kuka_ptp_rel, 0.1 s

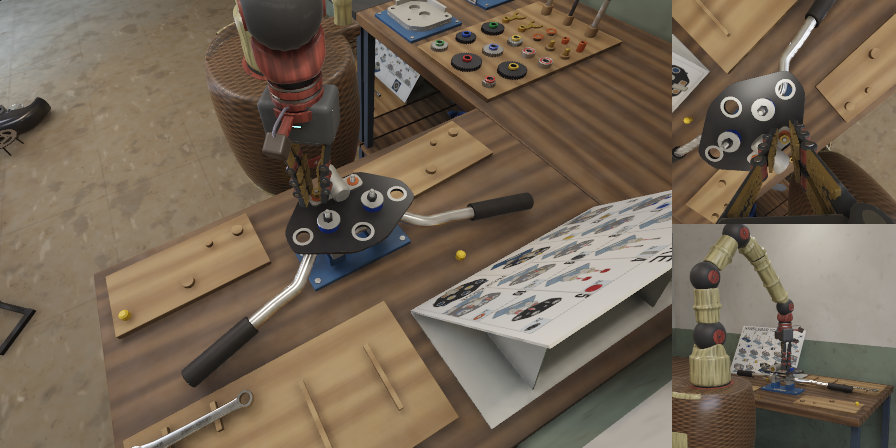R joints 13 -4 35 111 0 38 -155, 445 -94 992, 0 0 -100, -61 -79 0, 18. Torso joints 245. Camera 807 -197 1422, -54 20 -82, 43 90 -7

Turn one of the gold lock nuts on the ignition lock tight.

PTP_REL {A1 -0.06, A2 0.06, A3 0.00, A4 -0.04, A5 -0.05, A6 0.01, A7 0.22}
GRIP(8.2)
